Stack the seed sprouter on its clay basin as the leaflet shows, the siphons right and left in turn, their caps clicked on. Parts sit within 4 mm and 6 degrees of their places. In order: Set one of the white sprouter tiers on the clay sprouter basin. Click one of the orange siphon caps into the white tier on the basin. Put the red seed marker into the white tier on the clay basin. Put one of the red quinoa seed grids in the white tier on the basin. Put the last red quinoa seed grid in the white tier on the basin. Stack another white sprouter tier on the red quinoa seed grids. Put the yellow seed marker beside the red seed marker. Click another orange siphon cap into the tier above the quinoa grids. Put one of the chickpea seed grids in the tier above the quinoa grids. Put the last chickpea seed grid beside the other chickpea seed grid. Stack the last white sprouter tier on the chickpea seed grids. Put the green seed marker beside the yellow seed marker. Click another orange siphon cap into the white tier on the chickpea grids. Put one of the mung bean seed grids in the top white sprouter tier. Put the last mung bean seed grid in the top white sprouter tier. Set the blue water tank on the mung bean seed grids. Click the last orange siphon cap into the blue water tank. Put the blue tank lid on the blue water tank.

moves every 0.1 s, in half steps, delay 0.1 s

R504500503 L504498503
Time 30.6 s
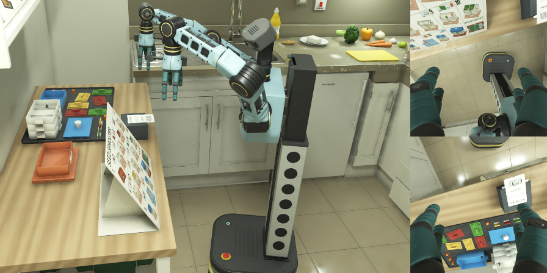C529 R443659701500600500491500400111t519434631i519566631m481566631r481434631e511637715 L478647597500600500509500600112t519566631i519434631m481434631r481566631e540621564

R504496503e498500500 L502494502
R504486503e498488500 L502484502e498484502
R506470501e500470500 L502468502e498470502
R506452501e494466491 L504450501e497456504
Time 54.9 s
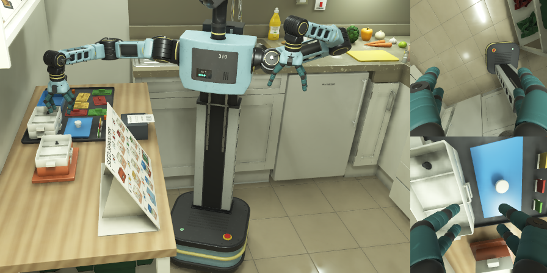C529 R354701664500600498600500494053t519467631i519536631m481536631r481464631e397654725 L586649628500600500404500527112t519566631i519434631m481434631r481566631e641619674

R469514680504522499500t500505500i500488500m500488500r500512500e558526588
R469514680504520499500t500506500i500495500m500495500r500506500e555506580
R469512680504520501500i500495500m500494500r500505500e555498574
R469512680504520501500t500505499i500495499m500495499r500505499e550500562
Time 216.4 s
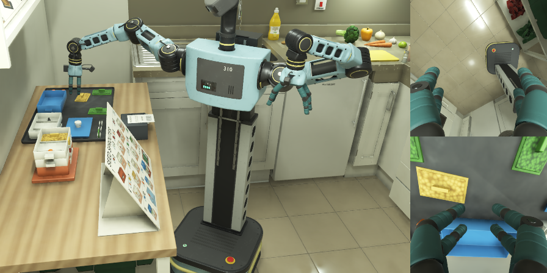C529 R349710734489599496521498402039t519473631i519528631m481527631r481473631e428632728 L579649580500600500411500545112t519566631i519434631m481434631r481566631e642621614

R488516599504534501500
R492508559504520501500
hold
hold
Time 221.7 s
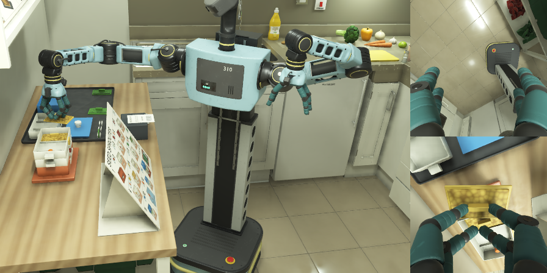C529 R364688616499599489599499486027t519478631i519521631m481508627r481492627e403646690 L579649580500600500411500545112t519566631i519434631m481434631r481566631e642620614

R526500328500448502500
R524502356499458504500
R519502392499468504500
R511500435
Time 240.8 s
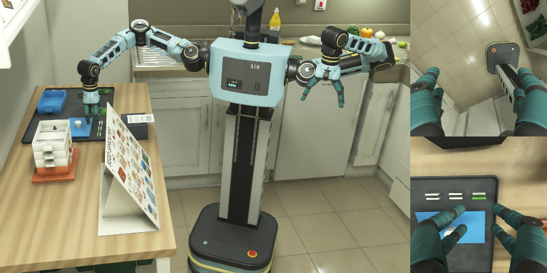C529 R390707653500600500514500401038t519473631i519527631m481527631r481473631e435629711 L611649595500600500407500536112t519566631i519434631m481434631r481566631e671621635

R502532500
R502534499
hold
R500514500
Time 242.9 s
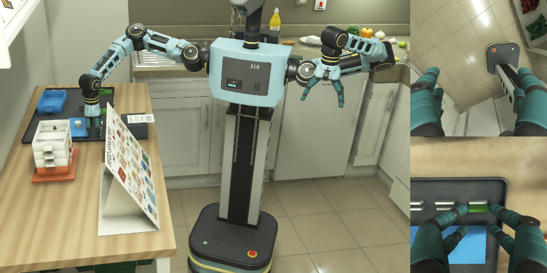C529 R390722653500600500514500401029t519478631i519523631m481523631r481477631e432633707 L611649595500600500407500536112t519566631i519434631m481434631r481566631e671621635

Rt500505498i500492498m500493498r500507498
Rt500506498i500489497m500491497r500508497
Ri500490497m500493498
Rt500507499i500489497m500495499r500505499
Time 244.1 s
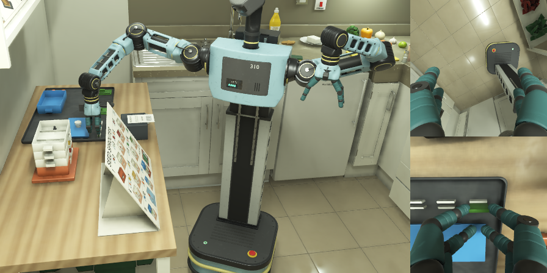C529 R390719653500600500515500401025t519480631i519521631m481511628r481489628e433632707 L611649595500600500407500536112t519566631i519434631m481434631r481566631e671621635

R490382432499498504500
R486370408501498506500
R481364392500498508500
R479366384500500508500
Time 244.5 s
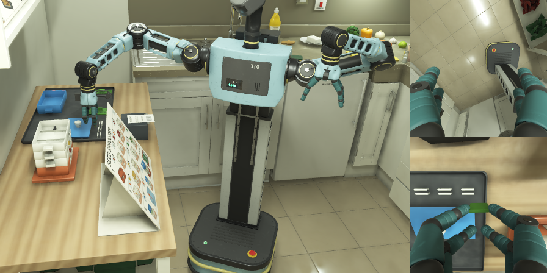C529 R389703644498600500515500401025t519480631i519521631m481511628r481489628e432632706 L612649596500600500407500536112t519566631i519434631m481434631r481566631e671621635

R476380371500500510500
R475398358500500510500e470596338
R474422345499502512500
R475442335499502512500
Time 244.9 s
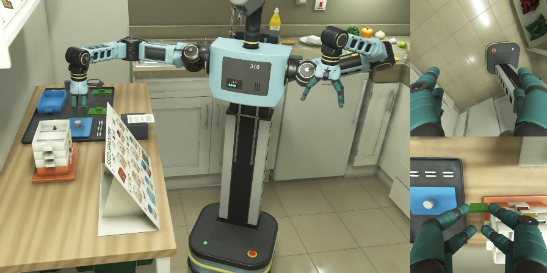C529 R384684625494600500516501401025t519480631i519521631m481511629r481489628e426645689 L611649596500600500407500536112t519566631i519434631m481434631r481566631e671621635

R479468342501500513500
R486492365501498513500
R494516408
R496532450
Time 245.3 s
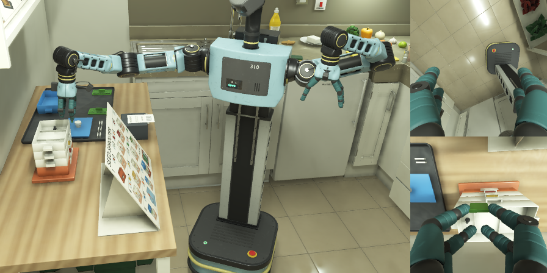C529 R380678601490600500516501401025t519480631i519521631m481511629r481489628e428649660 L611649595500600500407500536112t519566631i519434631m481434631r481566631e671621635

R499532479501500506500
hold
hold
hold
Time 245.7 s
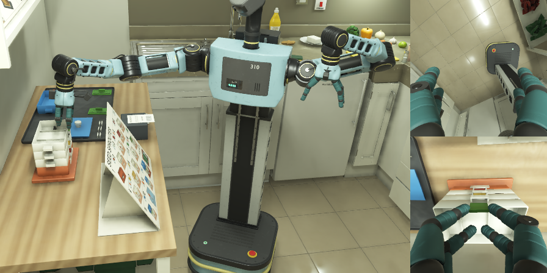C529 R379683595487599500516502401025t519480631i519521631m481511629r481489628e430649654 L611649595500600500407500536112t519566631i519434631m481434631r481566631e671621635

hold
hold
hold
hold
hold
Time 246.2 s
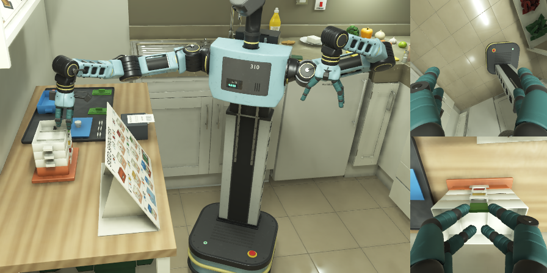C529 R379683594486599500516502401025t519480631i519521631m481511629r481489628e430650654 L611649595500600500407500536112t519566631i519434631m481434631r481566631e671621635

R501498504
hold
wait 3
R500502502
R500506502498500500500
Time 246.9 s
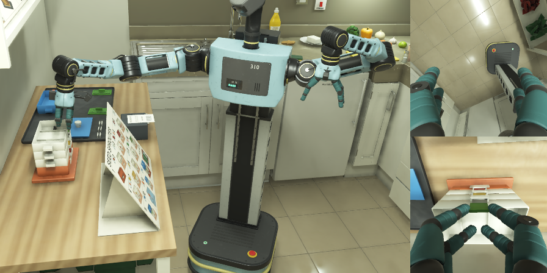C529 R379683595486599500516502401025t519480631i519521631m481511629r481489628e430650654 L611649595500600500407500536112t519566631i519434631m481434631r481566631e671621635

R498510501
R498512501
R498512501498500500500
R498514501
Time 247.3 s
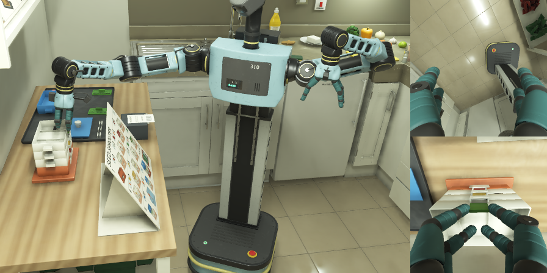C529 R379685595487599499516502401025t519480631i519521631m481511629r481489628e430650654 L611649595500600500407500536112t519566631i519434631m481434631r481566631e671621635

R498514501498498500500
R498514501
R500514502
R501514502
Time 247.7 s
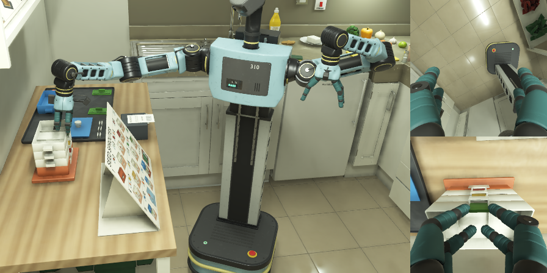C529 R378687595487599499517501401025t519480631i519521631m481511629r481489628e430651655 L611649595500600500407500536112t519566631i519434631m481434631r481566631e671621635

R501514502
R501514502
R501512502
hold
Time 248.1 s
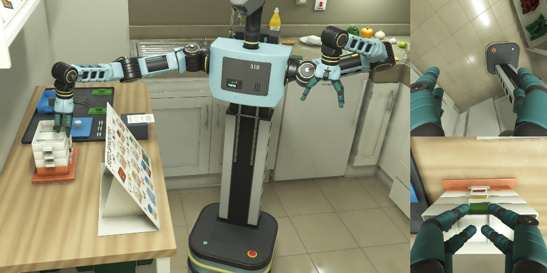C529 R378689595487599498517501401025t519480631i519521631m481511629r481489628e430652655 L612649595500600500407500536112t519566631i519434631m481434631r481566631e671621635

hold
hold
hold
Rt500504499i500491498
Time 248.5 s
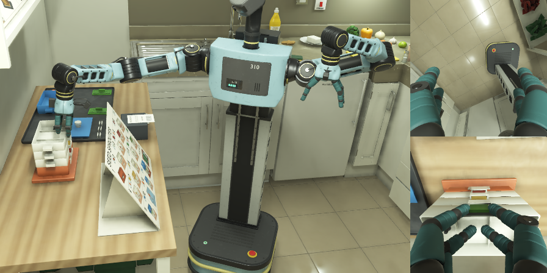C529 R378690595487599498517501401025t519480631i519521631m481511629r481489628e430652655 L611649595500600500407500536112t519566631i519434631m481434631r481566631e671621635

Rt500501500i500497499
Rt500499500i500501500m500501500r500499500
Rt500497500i500503500m500503500r500497500
Rt500495500i500505500m500506501r500494501
Rt500493500i500507500m500512502r500488502
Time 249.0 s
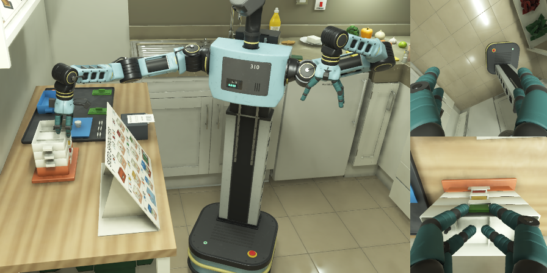C529 R378690595487599498517501401029t519478631i519523631m481512629r481488628e430652655 L611649595500600500407500536112t519566631i519434631m481434631r481566631e671621635

Ri500507500m500512502r500488502
Rt500497500i500506500m500510502r500490502
Rm500506501
Ri500503499
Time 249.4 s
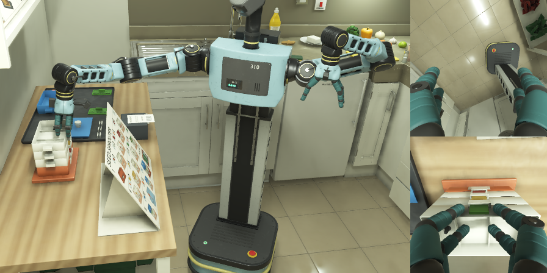C529 R378690595487599498517501401042t519472631i519530631m481524631r481476631e430652656 L611649595500600500407500536112t519566631i519434631m481434631r481566631e671621635

hold
Ri500501500r500499500
Rt500501500i500497500
Rt500503499i500496500m500496499r500504499
Rt500507499i500491499m500491498r500509498
Ri500491499m500490498r500510498
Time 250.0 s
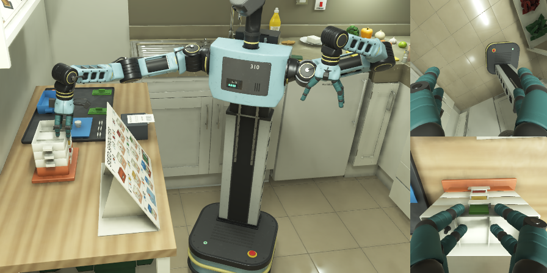C529 R378690595487599498517501401041t519472631i519530631m481526631r481474631e430652655 L611649595500600500407500536112t519566631i519434631m481434631r481566631e671621635

Rt500502500i500495499m500496499r500504499
Rt500496501i500502501m500505501r500495501
Rt500493501i500506501m500511502r500489502
hold
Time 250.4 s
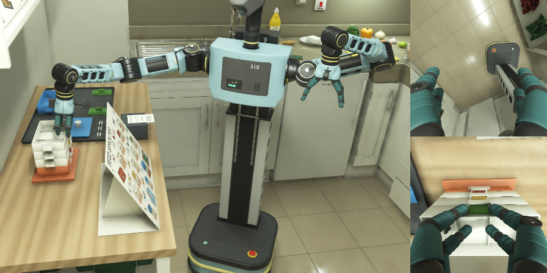C529 R378690595487599498517501401031t519476631i519524630m481520630r481480630e430652655 L611649595500600500407500536112t519566631i519434631m481434631r481566631e671621635

hold
Rt500498500m500503500r500497500
Rt500499500
hold
Ri500502500
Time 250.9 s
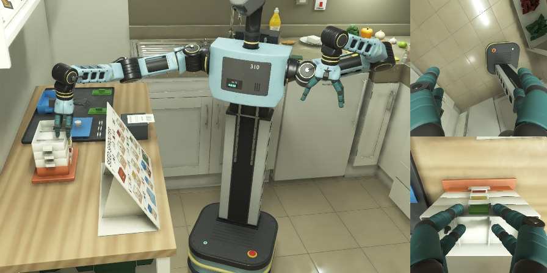C529 R378690595487599498517501401042t519470631i519529631m481529631r481470631e430652655 L611649595500600500407500536112t519566631i519434631m481434631r481566631e671621635

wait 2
R502480500
R501462502500498500500t500505500i500496500m500495500r500505500
R505446512500484500500
R508444527500462500500t500505500i500495500m500495500r500505500
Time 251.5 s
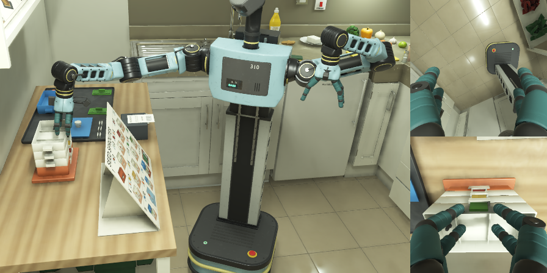C529 R378687595487599498517501402039t519473631i519529631m481528631r481472631e430652655 L611649595500600500407500536112t519566631i519434631m481434631r481566631e671621635

R513460547502430499500t500505500i500495500m500495500r500505500
R517478564503400497500i500495500
R523494576505380497500t500503499m500496499r500504499
R523500582505370497500t500506498i500492498m500491497r500509497
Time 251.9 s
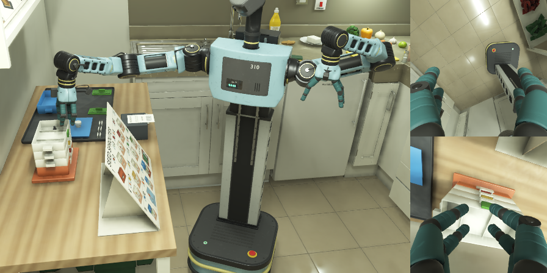C529 R380681601489599495552501414028t519478631i519523631m481522631r481478631e428650662 L612649595500600500407500536112t519566631i519434631m481434631r481566631e671621635

R525502582505364495500t500499500i500499500m500499500r500501500
R525502582505364495500t500498501m500502501r500498501
R524504578507362496500
R525508574507364496500
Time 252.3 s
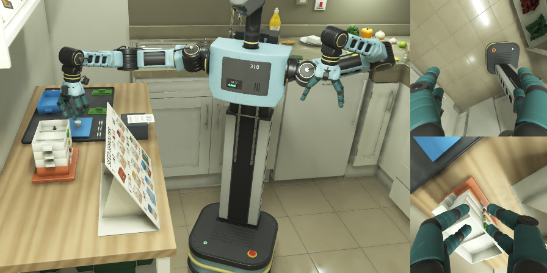C529 R383682613495600491595502469025t519479631i519520631m481520631r481480631e425649678 L611649595500600500407500536112t519566631i519434631m481434631r481566631e671621635

R526526580507366498500
R528546587505370497500
R528566587504372499500
R526576578504376501500
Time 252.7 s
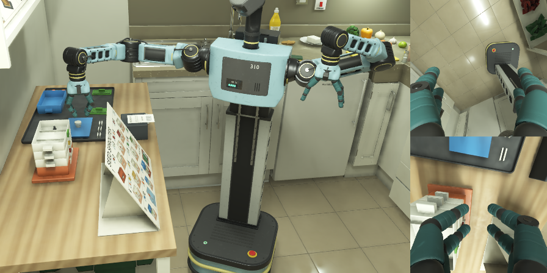C529 R387687625501600494592501539026t519478631i519521631m481522631r481478631e426644691 L611649595500600500407500536112t519566631i519434631m481434631r481566631e671621635

R520570562504396501500
R515558547502422500500
R509536529502452500500
hold
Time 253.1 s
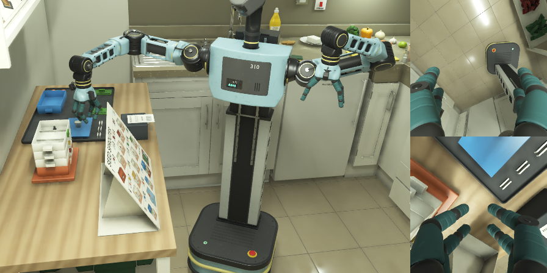C529 R390697635503600497559501581026t519478631i519521631m481522631r481478631e429637700 L611649595500600500407500536112t519566631i519434631m481434631r481566631e671621635

hold
hold
hold
hold
B499497497
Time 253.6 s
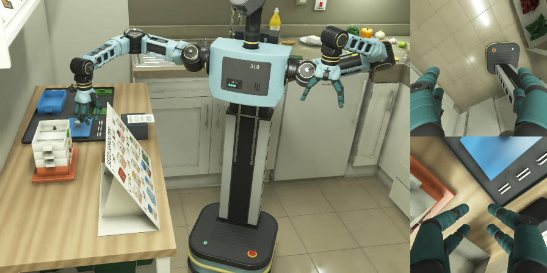C529 R390699636503600497553500585026t519478631i519521631m481522631r481478631e429636701 L611649595500600500407500536112t519566631i519434631m481434631r481566631e671621635

B494489487
B487477474
B480465460
B475456449
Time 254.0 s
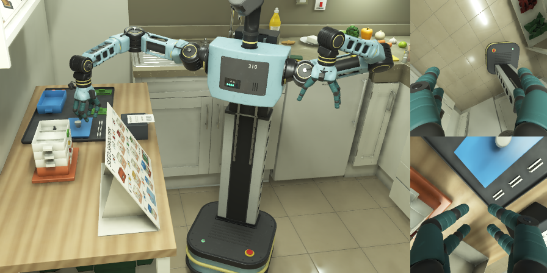C529 R386698644502600498556500583026t519478631i519521631m481522631r481478631e427636710 L606649596499600501408499539112t519566631i519434631m481434631r481566631e666621635

B471449441
B469446437
B468445437
B470448440
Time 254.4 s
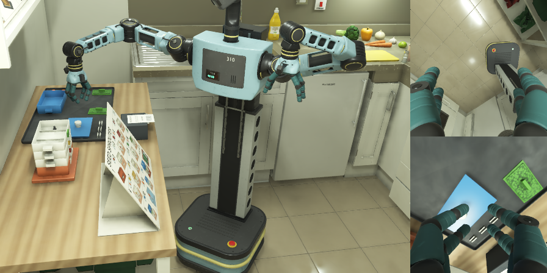C529 R366699691503600497569500573026t519478631i519521631m481522631r481478631e418635748 L574649608500600500416500554112t519566631i519434631m481434631r481566631e641621635

B473454447
B478463456
B484473468
B492485482
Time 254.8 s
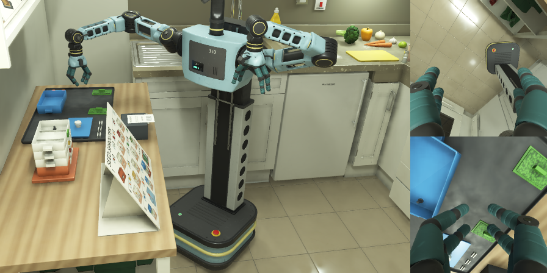C529 R355699738502600496579500561026t519478631i519521631m481522631r481478631e415636785 L548648623501600500425500566112t519566631i519434631m481434631r481566631e618621638

hold
hold
hold
hold
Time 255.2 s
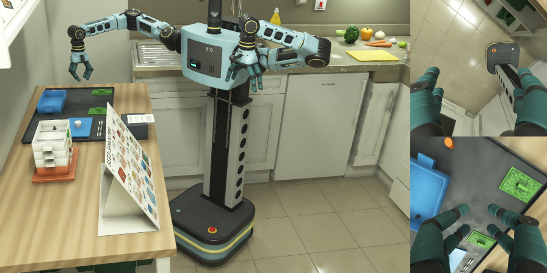C529 R354699747502600496581501558026t519478631i519521631m481522631r481478631e415636793 L544649625500600500427500569112t519566631i519434631m481434631r481566631e614621639

hold
hold
hold
hold
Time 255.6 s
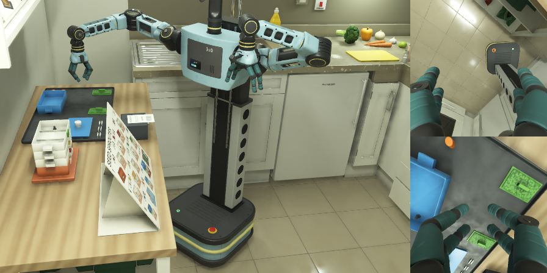C529 R354699747502600496581500558026t519478631i519521631m481522631r481478631e415636792 L543649626500600500427500568112t519566631i519434631m481434631r481566631e614621640

R491506507500484502500
R473518520500464502500
R443538539502430502500
R417556555503400504500
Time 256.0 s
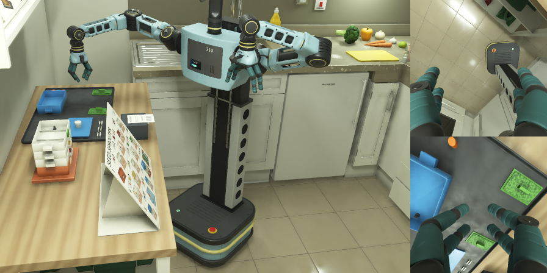C529 R353700748502600497577501563026t519478631i519521631m481522631r481478631e415636792 L544649625500600500427500568112t519566631i519434631m481434631r481566631e614621640

R401568565503378506500
R397572568503370508500
R414562559503386508500
R436548548505412505500
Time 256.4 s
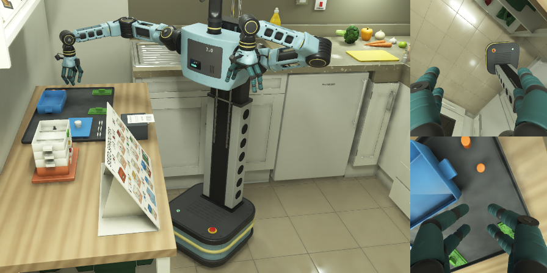C529 R338709756502600498531501595026t519478631i519521631m481522631r481478631e409646784 L543649625500600500427500568112t519566631i519434631m481434631r481566631e614621640

R464528530505446503500
R482514517503472504500
hold
hold
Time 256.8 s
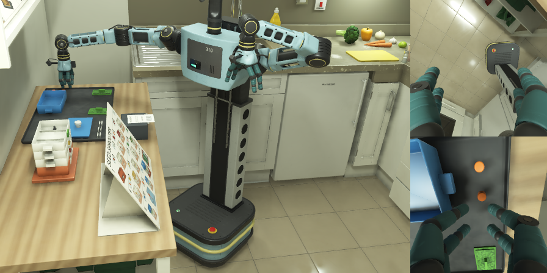C529 R330715762501600500493501600026t519478631i519521631m481522631r481478631e405652776 L543649625500600500427500568112t519566631i519434631m481434631r481566631e614621640

R502498500
hold
hold
R499510504
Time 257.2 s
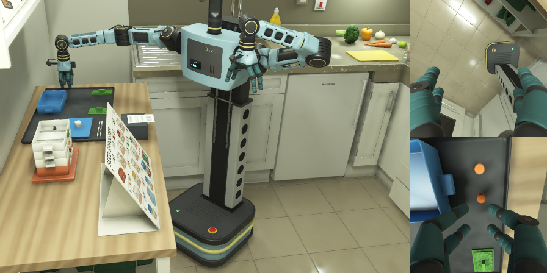C529 R330715762500600500492500600026t519478631i519521631m481522631r481478631e405652777 L543649625500600500427500568112t519566631i519434631m481434631r481566631e614621640

R495522507
R493534507
R495536507
R497536505
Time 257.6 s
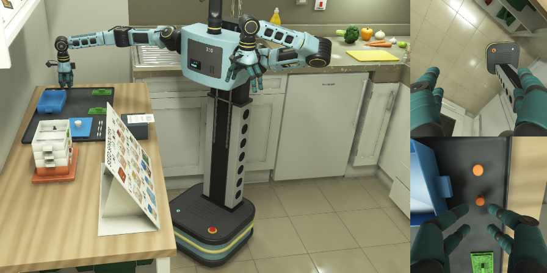C529 R329718763500600499492501600026t519478631i519521631m481522631r481478631e404654775 L543649625500600500427500568112t519566631i519434631m481434631r481566631e614621640

R500530502
R502520502
hold
hold
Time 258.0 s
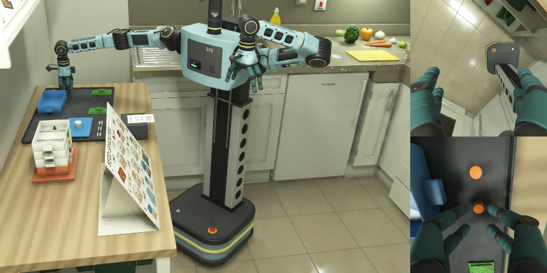C529 R328723763500600500492500600026t519478631i519521631m481522631r481478631e404656772 L543649625500600500427500568112t519566631i519434631m481434631r481566631e614621640

Rt500505500i500496500m500495500r500505500
hold
Rt500505500i500496500m500495500r500505500
Rt500505500i500496500m500495500r500505500
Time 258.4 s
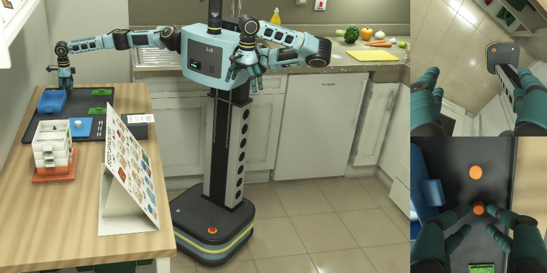C529 R328724763500600500492500600021t519482631i519519631m481519631r481481631e404656772 L543649625500600500427500568112t519566631i519434631m481434631r481566631e614621640

Rt500505500i500496500m500495500r500505500
Rt500505500i500496500m500495500r500505500
Rt500501500i500501500m500495500r500505500
Rm500495500r500505500
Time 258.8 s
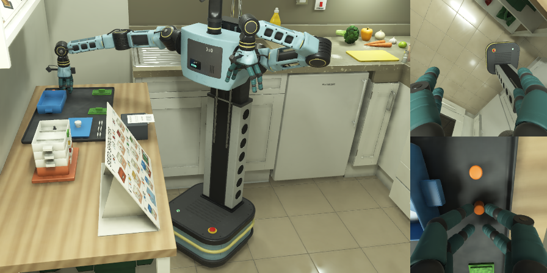C529 R328724763500600500492500600013t519487632i519516631m481513631r481487631e404656772 L543649625500600500427500568112t519566631i519434631m481434631r481566631e614621640

Rm500495500r500505500
Rm500495500r500505500
Rt500502499i500498499m500499499r500502499
Rt500508497i500489497m500491496r500509496
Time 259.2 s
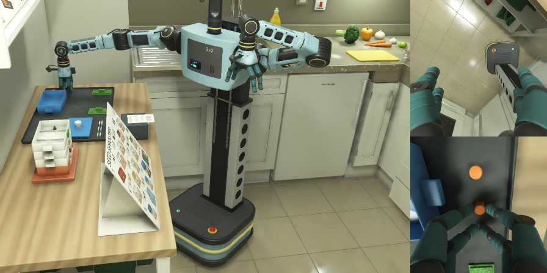C529 R328724763500600500492500600015t519487632i519517631m481508631r481492631e404656772 L543649625500600500427500568112t519566631i519434631m481434631r481566631e614621640

Rt500513494i500481492m500483490r500517490
Rt500516493i500476489m500478487r500521487
hold
Rr500520488
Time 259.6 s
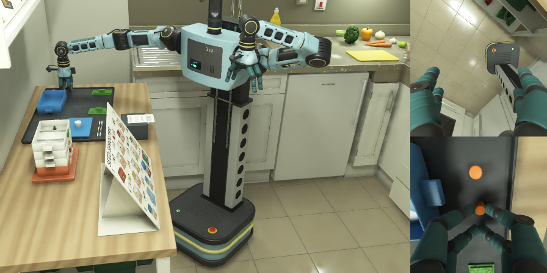C529 R328724763500600500492500600010t519489630i519516631m481505630r481495630e404656772 L543649625500600500427500568112t519566631i519434631m481434631r481566631e614621640

hold
hold
R502478500
R505456493502502500500
R511430464502518500500
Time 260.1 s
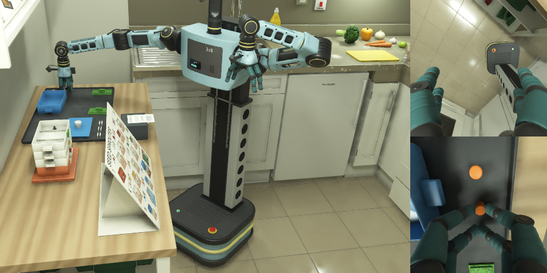C529 R328724763500600500492500600010t519490630i519516631m481505630r481495630e404656773 L543649625500600500427500568112t519566631i519434631m481434631r481566631e614621640

R522414428502540500500
R532414388502562500500
R540424359502580500500
R543442342502590500500
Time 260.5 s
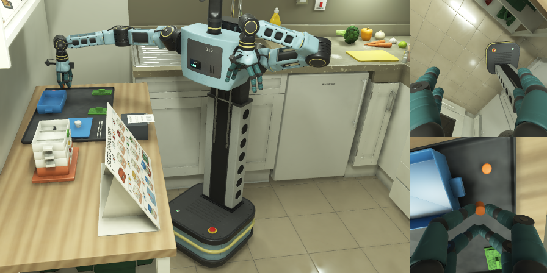C529 R331712755500600501507499600009t519490630i519516631m481505630r481495630e404652775 L543649625500600500427500568112t519566631i519434631m481434631r481566631e614621640

R544458338502592500500
R538472363502578500500
R529480395500560500500
R519488437500536500500t500513494i500476488
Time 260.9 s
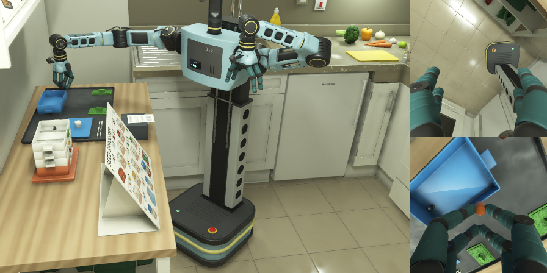C529 R337705731501600502551498586009t519490630i519516631m481505630r481495630e402654769 L543649625500600500427500568112t519566631i519434631m481434631r481566631e614621640

R511492468
hold
hold
hold
